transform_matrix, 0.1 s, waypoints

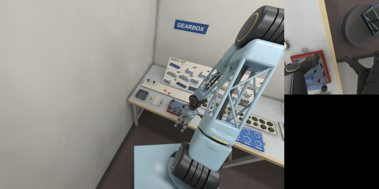R 438 -192 53, -1 0 -100, -72 69 0, 74, tips 0 -50 176, 30 125 157, 0 47 178, -30 123 159. Base. Camera 16 199 930, 63 -3 -78, -5 -100 0
matrix: -0.690 -0.724 -0.006 0.438 -0.724 0.690 0.000 -0.192 0.004 0.005 -1.000 0.053; gripper: 0.074; thumb: 0.000 -0.050 0.176; index: 0.030 0.125 0.157; middle: 0.000 0.047 0.178; ring: -0.030 0.123 0.159
base: 0.000 0.000 0.000

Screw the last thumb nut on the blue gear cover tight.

matrix: -0.692 -0.722 0.000 0.439 -0.722 0.692 0.006 -0.191 -0.004 0.004 -1.000 0.057; gripper: 0.068; thumb: 0.000 -0.046 0.172; middle: 0.000 0.042 0.171; ring: -0.030 0.125 0.156
base: 0.000 0.000 0.001
